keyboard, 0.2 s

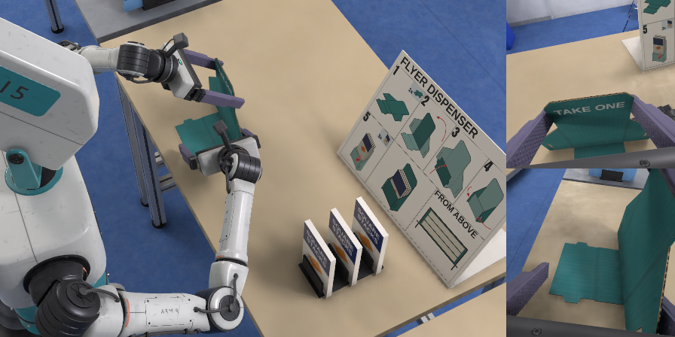R -119 1546 1230, -31 57 76, 92 0 38, 128. L -77 1413 1289, 71 63 31, 39 0 -92, 115. Base. Camera 1573, -1 80 60, 100 1 0

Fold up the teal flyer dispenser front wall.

R> a2 f10 w6 L> x5
